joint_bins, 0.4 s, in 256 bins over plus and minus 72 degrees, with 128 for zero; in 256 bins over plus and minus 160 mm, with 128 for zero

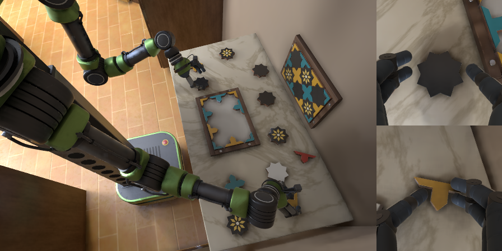R joints 30 18 82 40 -82 49, 659 -461 862, 61 -26 -74, -13 -96 23, 30, tips 0 -24 145, 12 23 146, -12 23 147. L joints 0 -17 126 43 -87 65, 464 134 889, 61 -8 -79, -27 -96 -11, 71, tips 0 45 146, 12 -43 146, -12 -44 146. Torso joints 624. Camera 382 -495 1670, -2 46 -89, 98 -18 -12

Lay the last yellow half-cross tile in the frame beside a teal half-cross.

128 128 127 128 128 128 42 128 132 129 128 125 129 128 124 128 128 128 128 128 128 128 145 128 128 128 128 128 128 128 128 128 128
